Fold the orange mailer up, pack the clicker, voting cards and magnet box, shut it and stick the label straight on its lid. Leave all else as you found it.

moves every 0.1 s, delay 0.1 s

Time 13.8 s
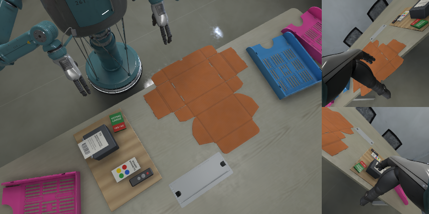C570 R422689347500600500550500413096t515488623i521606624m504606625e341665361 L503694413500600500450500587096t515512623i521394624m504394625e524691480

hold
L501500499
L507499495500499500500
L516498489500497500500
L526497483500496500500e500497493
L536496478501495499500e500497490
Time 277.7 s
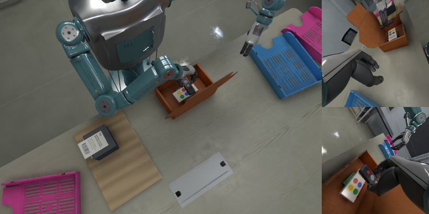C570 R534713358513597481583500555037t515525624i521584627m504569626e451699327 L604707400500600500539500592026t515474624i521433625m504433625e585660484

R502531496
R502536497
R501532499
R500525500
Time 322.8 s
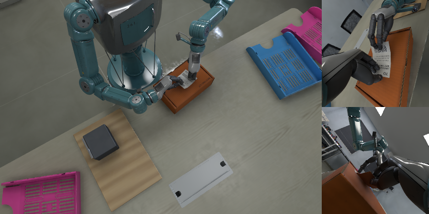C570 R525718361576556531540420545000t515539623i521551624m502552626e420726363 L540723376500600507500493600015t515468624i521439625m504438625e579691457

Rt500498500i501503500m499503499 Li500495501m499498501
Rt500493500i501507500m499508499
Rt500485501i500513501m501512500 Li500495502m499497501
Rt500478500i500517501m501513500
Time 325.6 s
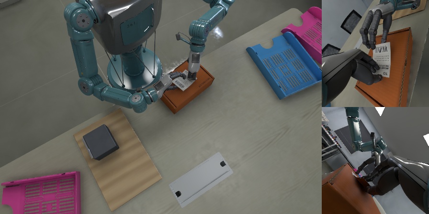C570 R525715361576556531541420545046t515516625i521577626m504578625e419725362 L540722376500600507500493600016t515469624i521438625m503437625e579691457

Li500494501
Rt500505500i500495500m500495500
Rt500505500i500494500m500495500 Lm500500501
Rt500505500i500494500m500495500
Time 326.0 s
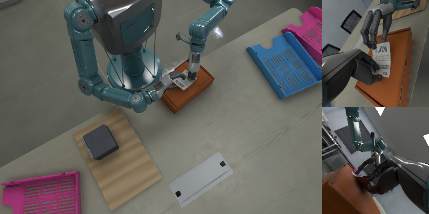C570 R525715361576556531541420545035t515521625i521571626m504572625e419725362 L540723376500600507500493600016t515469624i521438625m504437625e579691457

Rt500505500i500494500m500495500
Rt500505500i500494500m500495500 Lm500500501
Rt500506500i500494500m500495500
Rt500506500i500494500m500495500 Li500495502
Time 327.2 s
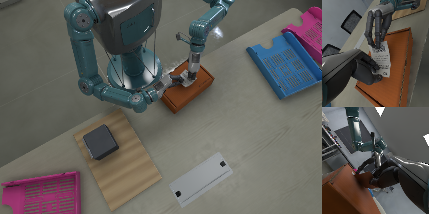C570 R525716361576556532540420545000t515539625i521552626m504554626e420725361 L540722376500600507500493600016t515469624i521438626m504438626e579691457

R501503499500497500500t503523490i498483493m500494496
R501504498500497500500t504530486i498479490m501492495
R500504499500497500500 Li501495501
R500503499500497500500m500494497 Li501494501m501500500
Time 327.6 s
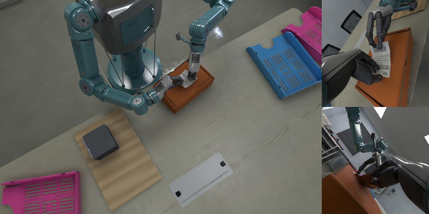C570 R525717360575556535538420546000t515541624i524550626m505552624e421724361 L540722376500600507500493600016t515469624i521438626m503438626e579691457

R501503499500497500500
R501503499500497500500 Lm501499500
R500503499500497500500t505527487 Li500495501
R500503499500498500500 Lm500499500
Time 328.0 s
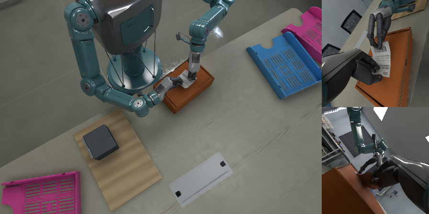C570 R525718360573556538536420548000t514542624i521551626m504552624e423724360 L540722376500600507500493600016t515469624i521437625m504438625e579691457

hold
hold
hold
hold
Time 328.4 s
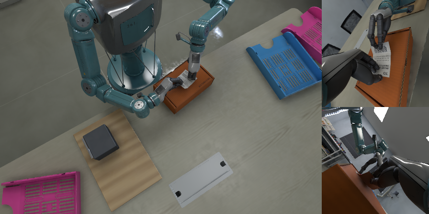C570 R525718360573556539536420548000t514542624i521551626m504552624e423724360 L540722376500600507500493600016t515469624i521437625m504438625e579691457

hold
Lm499499500
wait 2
Rt506527487i497479490 L502498503m501500500
L505491505m501500500
L511489509i500498500
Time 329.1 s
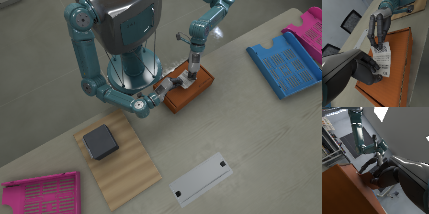C570 R525719360573556539536420548000t515542624i522551626m504552624e423724360 L541722377500600508500492600018t515469624i521434626m504437625e579690457

L517493514i500503499
L519500516i500504499
L516504514
L510509508i500502500
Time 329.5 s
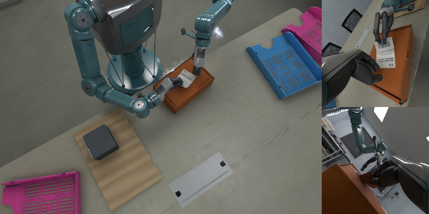C570 R525718360573556539536420549000t515542624i522550626m504553624e423724360 L547720383500600509500491600017t515469624i521436625m505437625e582689465

R501499500 L505512503
R503496503 L501509501
R505492506
R507490507
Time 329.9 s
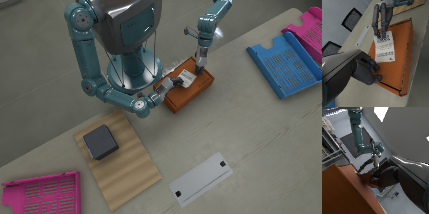C570 R526717361573556539535420549000t515542624i522550626m504553624e424723360 L549723384500600508500492600016t515469624i521438625m505437625e582690467

R507490506
R507491506
R507491507t506528486i496479489m501494497
R506493506
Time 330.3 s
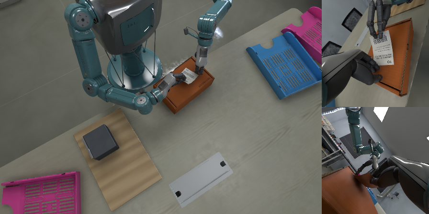C570 R529713364573556539536420549000t515542624i522550626m504553624e426723360 L549723384500600508500492600016t515469624i521438625m505437625e582690467

R505495505
R505496505
R505496505
R505496505
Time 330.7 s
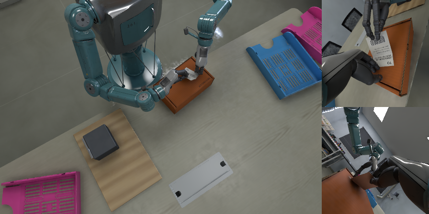C570 R531711366573556539536420549000t514542624i522550625m504554625e428723360 L549723384500600508500492600016t515469624i521438625m505437625e582690467

R505496504
R503497503
R501499501
Li499499501
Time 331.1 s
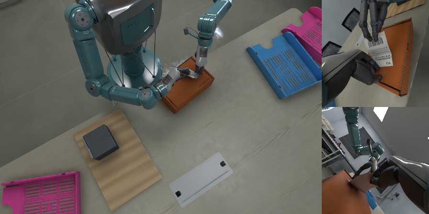C570 R533709368573556539536420549000t514542624i522550625m504554625e429723359 L549723384500600508500492600016t515469624i521438625m505437625e582690467

Rt507528486
L501502501
R497500498502507502500 L501496501
R494500496504514504500 L501488500
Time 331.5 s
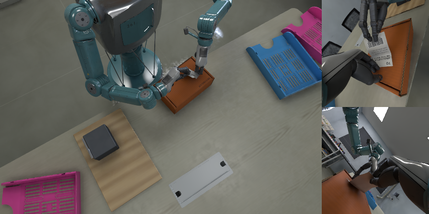C570 R533709367573556539536420548000t515542624i522550625m504554625e427723360 L549722384500600508500492600016t515469624i521438626m505437625e582690467

R492500495505517504500 L498483498e502489494
R492500495505517504500 L495484497i501500499
R493504495504512503500 L492486494
R493508495502506501500 L491489492
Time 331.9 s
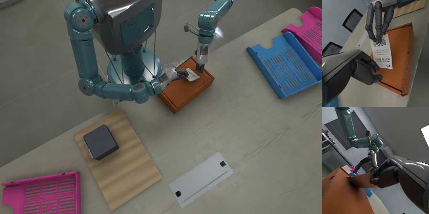C570 R529709365577559524551420532000t515542624i522550625m504554625e417724362 L548716383500600509500491600016t515469624i521438625m505437625e583686463

R493510494 L494494494
R493511494t508528486e492501502
R494512495
R495512496 L500500500
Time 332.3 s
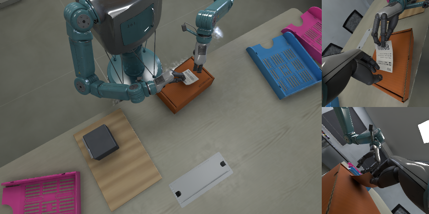C570 R526714362578559523552420529000t515542624i522550625m504554625e413725363 L546714381500600509500491600016t515469624i521437625m505437625e582685461

R496510497
R497510498
hold
R500502499
